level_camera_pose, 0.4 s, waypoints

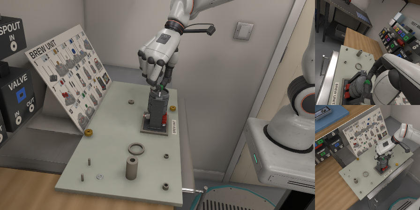R 47 332 669, 0 100 0, -54 0 -84, 3, tips 24 49 154, 26 81 157, 9 64 89, -14 60 80, -31 59 72. Base. Camera 1342, 6 51 86, 99 -12 0
R512583417500600500446500416003t500500500i500500500m500500500r500500500l500500500 B500500500

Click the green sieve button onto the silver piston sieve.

R512584417500600500446500416000t500506498i501495498m500499501l501500500
